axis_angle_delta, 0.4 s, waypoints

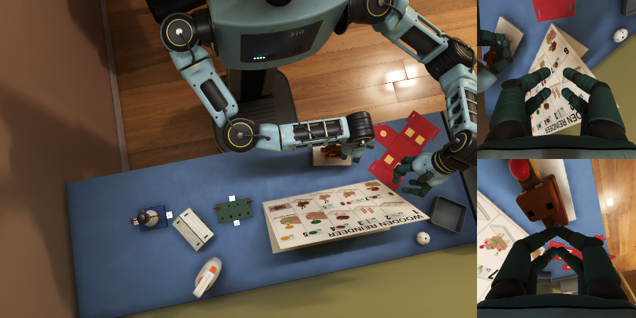R 388 216 836, 12 23 -97, -87 50 1, 0, tips 18 -5 131, 19 7 131, -19 7 131, -19 -4 131. L 515 285 970, 16 -22 -96, 86 51 3, 17, tips 18 17 131, 19 -16 131, -19 -17 131, -19 16 131. Base. Camera 529 -186 1869, -18 4 -98, 19 98 0

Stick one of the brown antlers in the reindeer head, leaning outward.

right position: 0.0 0.0 0.3; rotation: 0.56 -0.82 -0.11 0.6; gripper: 1.5; thumb: 0.0 -1.0 0.0; index: 0.0 0.9 0.0; middle: 0.0 0.8 0.0; ring: 0.0 -1.1 0.0
left position: 0.1 0.0 -0.1; rotation: -0.35 -0.30 0.89 0.8; gripper: 1.7; index: 0.0 0.0 0.0; middle: 0.0 0.0 0.0; ring: 0.0 0.1 0.0
base: 0.0 0.0 0.0
